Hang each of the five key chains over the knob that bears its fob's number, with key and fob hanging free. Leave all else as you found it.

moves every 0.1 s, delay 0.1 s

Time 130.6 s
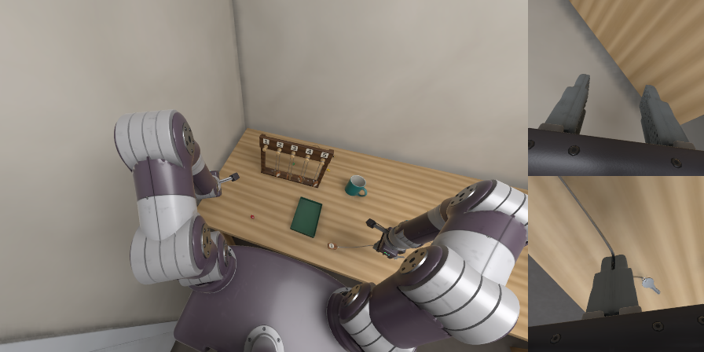C553 R618689302513599511556483581002e596569282 L449657358488576563514565425057e459548299

R500444500506496492500
R499444501506496492500
R496445503507496492500
R489448509507495493500
R480453516508494494500
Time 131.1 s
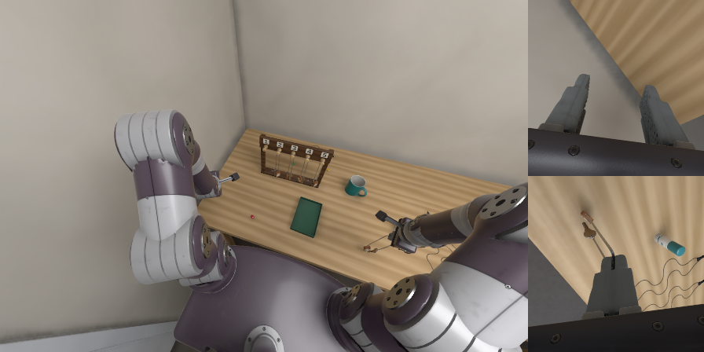C553 R617660303527593525546465582002e578548266 L449657359488576563514565425057e459548299

R470464524509492496500
R461476531509491498500
R457487535508491501500
R454494537507492504500
R452497539507492505500
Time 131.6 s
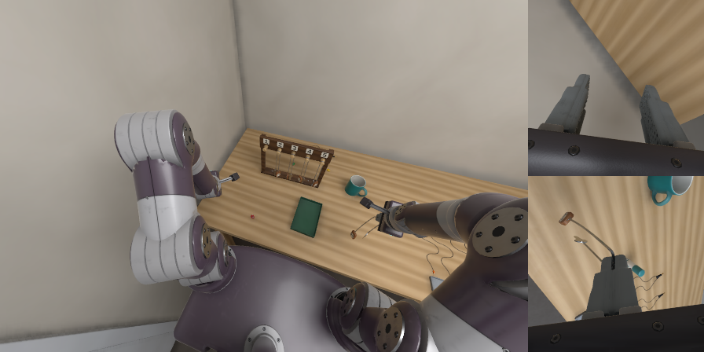C553 R600646316526587541533452581002e563541257 L449657359488576563514565425057e460548300

R451498538507492505500
R451497537507493506500
R451497537506493507500
R451497537506494507500
R452497536506495507500
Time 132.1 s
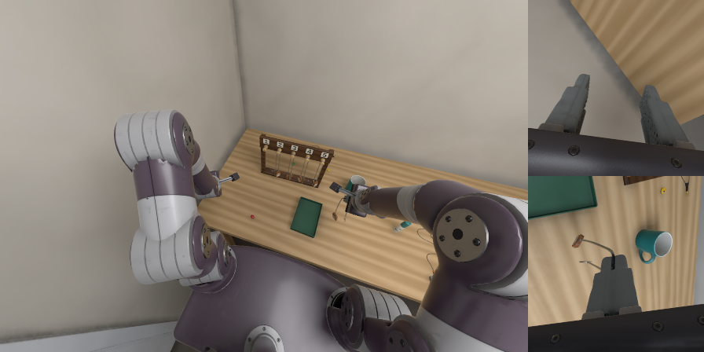C553 R576647335513584553528446579002e559545261 L449657359488576563514565425057e460548299

R453497535505495507500
R453497535505496508500
R453497536505497509500
R453497536505498509500
R453498535504499509500
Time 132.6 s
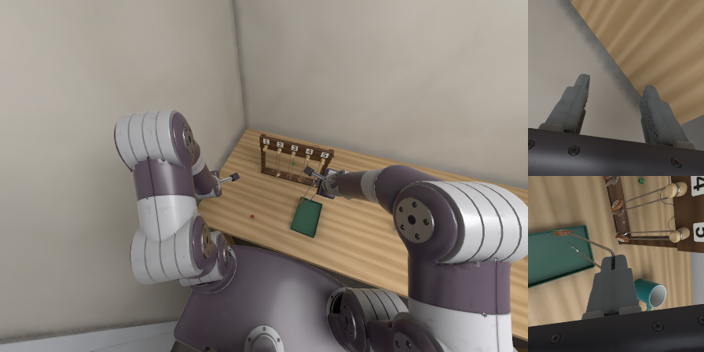C553 R552647354499580560530443577002e555550270 L449657358488576563514565425057e460548299

R453498535504499509500e487511524
R453497535503500509500e486514522
R454497535503500509500
R455498534503501509500
R455498534503502510500
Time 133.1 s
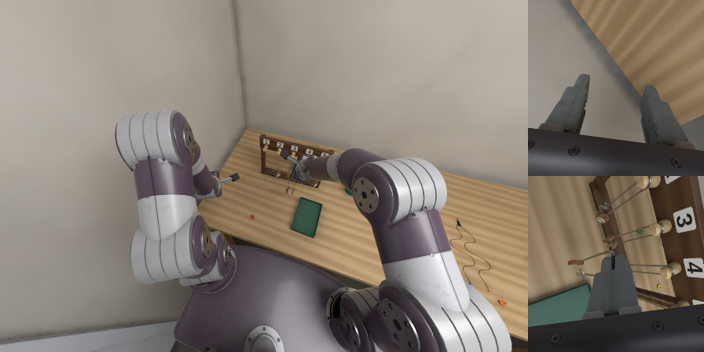C553 R528647372487576563539445574002e547556284 L449657358488576563514565425057e460548300

R455497535503502510500
R454497535502502510500
R456498533502503510500
R462497530502503509500
R474497521502502506500
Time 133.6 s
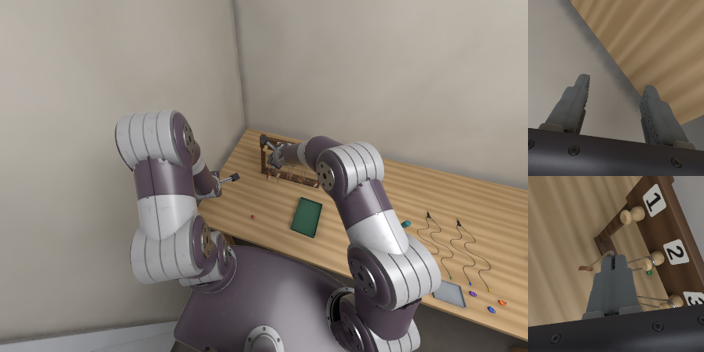C553 R508647388478572566550450571002e537563298 L449657358488576563514565425057e460548299

R484497513501501503500
R490497510501501502500
R492498509501501502500
R492498509501501502500
R495499511
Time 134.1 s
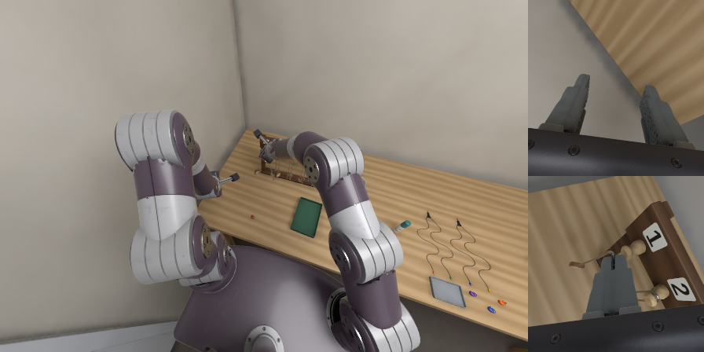C553 R499647396475569568555453569002e533565305 L449657358488576563514565425057e460548299

R500500516
R504499519500501499500
R506499518500502498500e500514509 Le500501499
R505499516e500516506
R506504511
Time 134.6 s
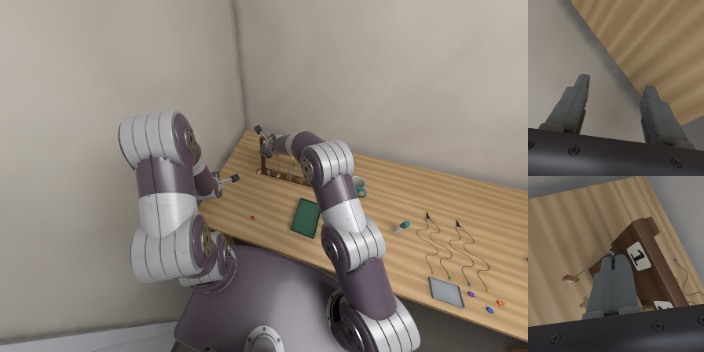C553 R499649405475570567556453569002e533570309 L449658358488576563514564425057e460548300

R504498507501501499500
R502501501501500499500
hold
hold
hold
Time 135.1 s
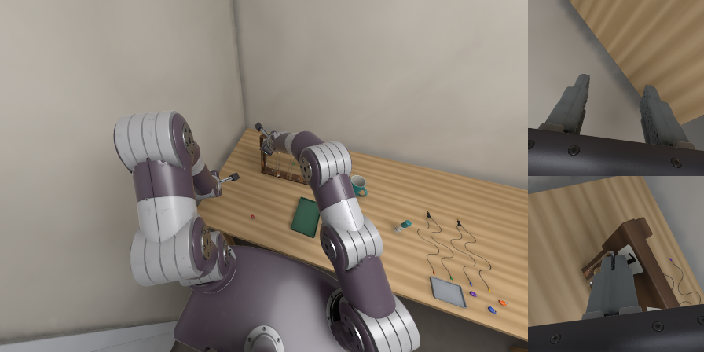C553 R500648408477569569556452568002e533574311 L449657358488576563514564425057e460548298

hold
hold
R501498499
hold
hold
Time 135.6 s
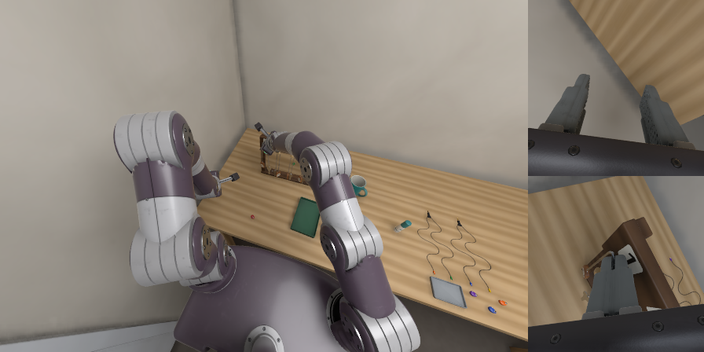C553 R500648408477569568555452568002e533574311 L449657358488576563514564425057e460548298

R501499498
hold
hold
hold
hold
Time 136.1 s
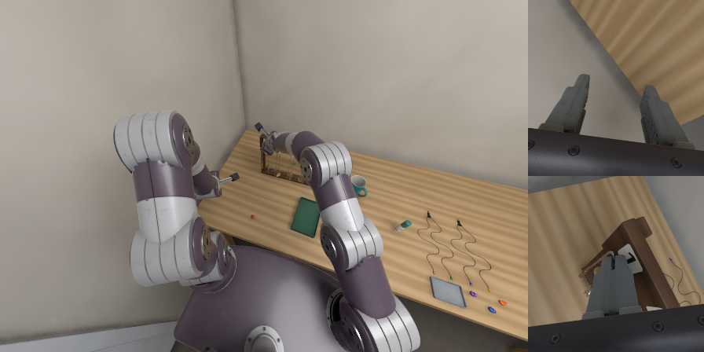C553 R500648408477569568556452568002e533574311 L449657358488576563514564425057e460548298

hold
hold
hold
hold
hold
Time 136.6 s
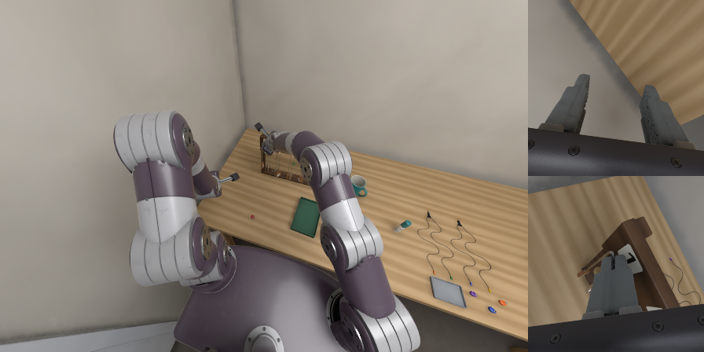C553 R500648408477569568556452568002e533574311 L449657358488576563514564425057e460548298

hold
hold
hold
hold
hold
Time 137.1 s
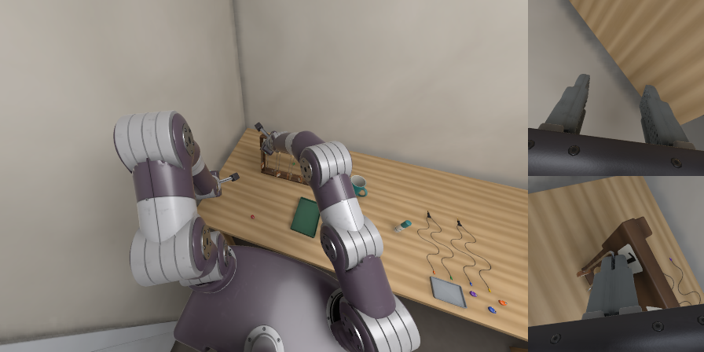C553 R500648408477569568556452568002e533574311 L449657358488576563514564425057e460548298

hold
hold
hold
hold
hold
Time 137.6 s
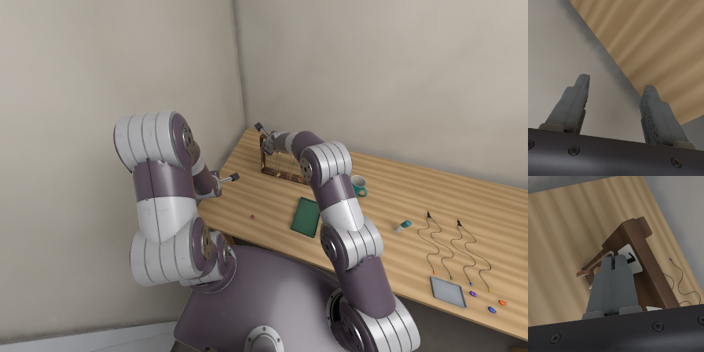C553 R500648408477569568556452568002e533574311 L449657358488576563514564425057e460548298

hold
R501498499500500500511
hold
hold
hold
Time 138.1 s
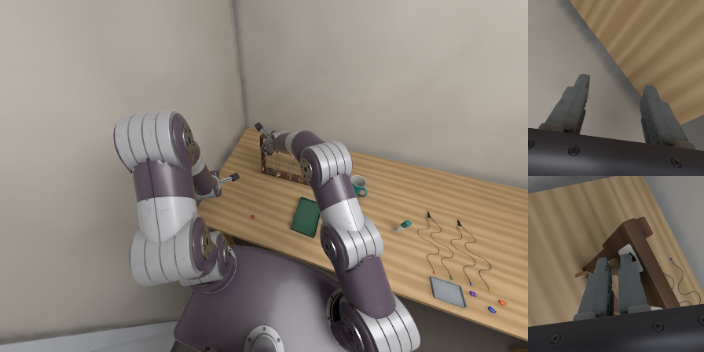C553 R500648408477569568555452568012e533574311 L449657358488576563514565425057e460548299

R501499499
R498496492500500501500
R494491480500499502503
R497488466
R505488456500498499500
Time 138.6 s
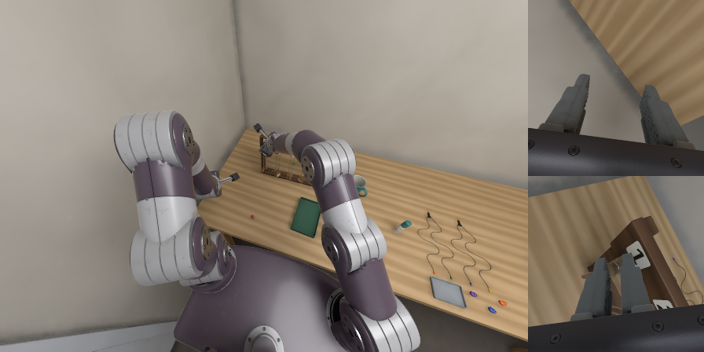C553 R499646404476569568556452568016e532570308 L449657358488576563514564425057e460548298

R518493455500497496505
R534500462501497494500
R545506467501497492505
R549508469501498490500
R549508470501498490505
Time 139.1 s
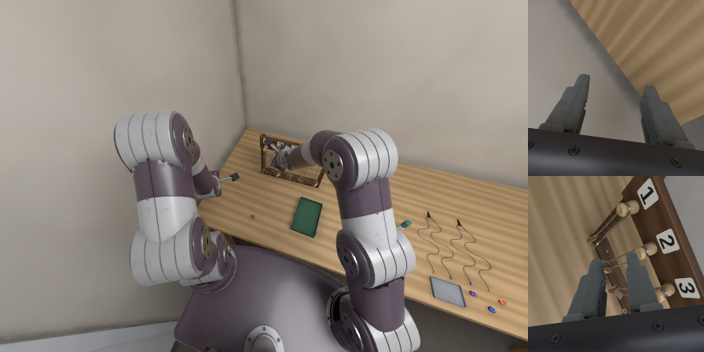C553 R514645383479569569548446569025e538555298 L449657358488576563514564425057e460548299

R549507469501499490500
R549507469501499490505
R550508469500500490500
R550508469500501489505
R549507469500501489500
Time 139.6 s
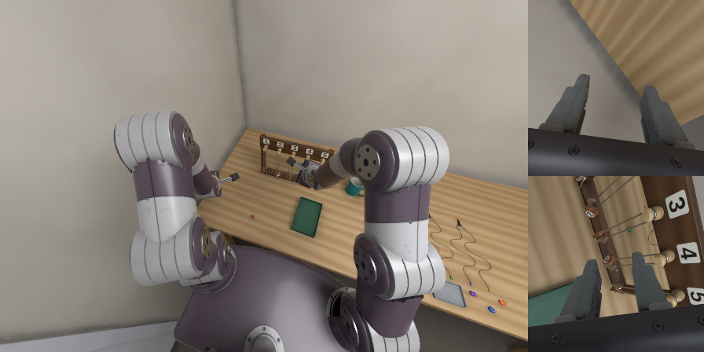C553 R537649369489570570537437569035e548549293 L449657358488576563514564425057e460548299

R549508469499502490505
R549508469499503490500
R549507469499503490505
R549507469498504490500
R548508470497505490504
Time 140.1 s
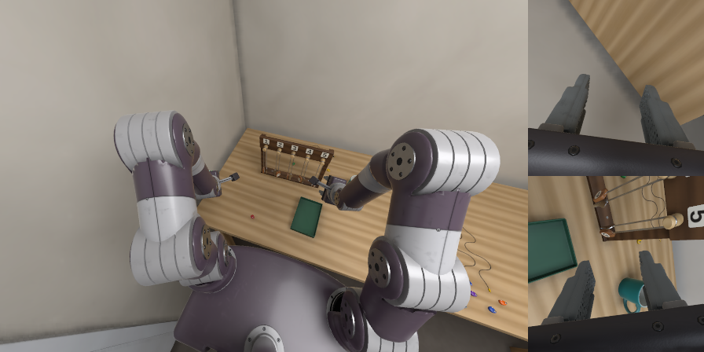C553 R565653352505571570526431568050e558547289 L449657358488576563514564425057e460548299

R545507472497505490500
R537506476498504492500
R526504483498503495500
R515502490498503497500
R507501495499502498500
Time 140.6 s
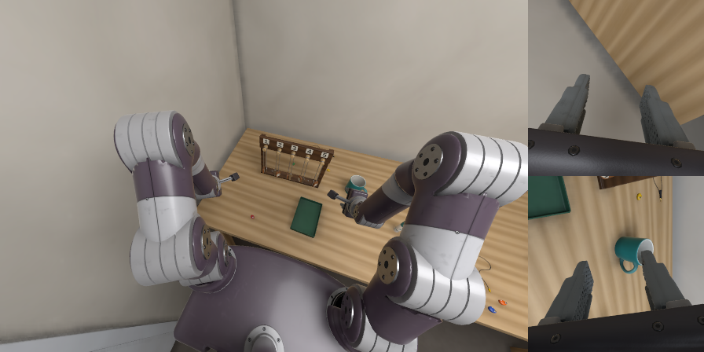C553 R584656341519572567522431569054e568548287 L449657358488576563514565425057e460548299

hold
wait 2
R500499499
hold
R499499499
hold
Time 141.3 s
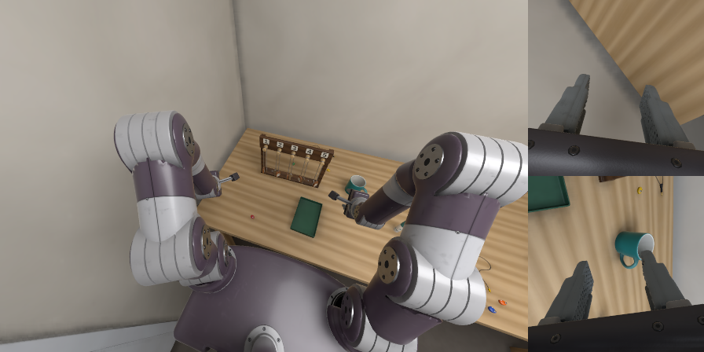C553 R585657340521572566522431569054e568548287 L449657358488576563514565425057e460548299

hold
hold
hold
hold
hold
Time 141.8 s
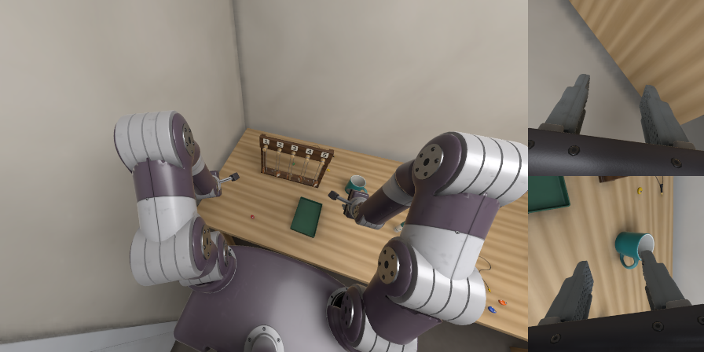C553 R584657340521572566522431569054e568548287 L449657358488576563514565425057e460548299

hold
hold
hold
hold
hold
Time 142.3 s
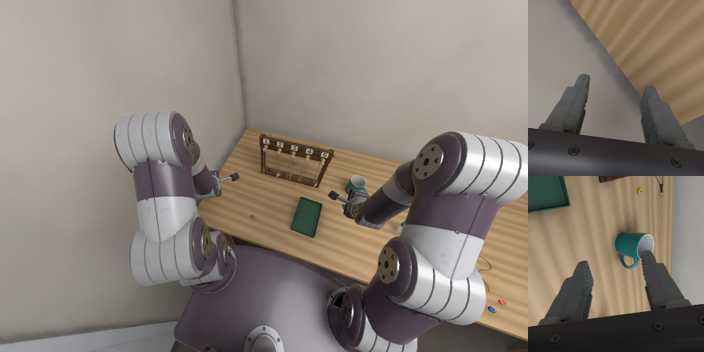C553 R584657340521572566522431569054e568548287 L449657358488576563514565425057e460548299

done
